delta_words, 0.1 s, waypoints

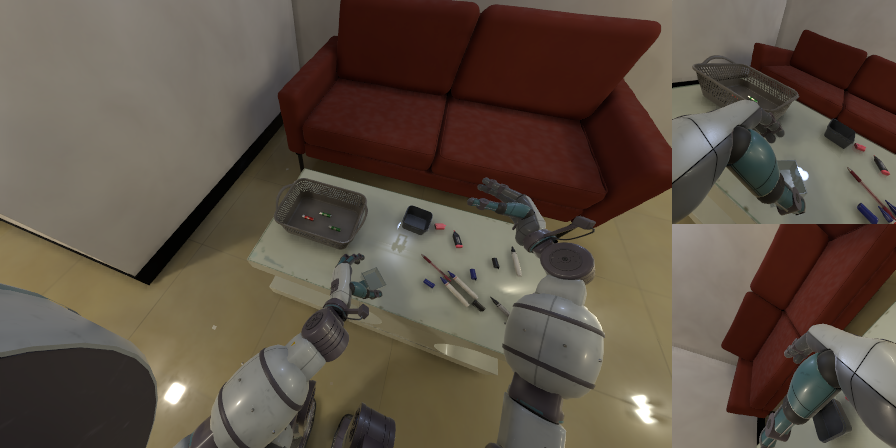R 414 490 423, -75 9 65, 65 27 71, 119, tips 21 -14 152, 30 130 154, 6 130 155. L 99 680 246, 71 64 31, 40 0 -92, 103, tips 22 3 154, 30 -120 155, 6 -120 155. Camera 767, 0 84 54, 100 0 0

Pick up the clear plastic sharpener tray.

R right 0 L left 1 tipaway 0 open 1t500501500i500499500m501500500
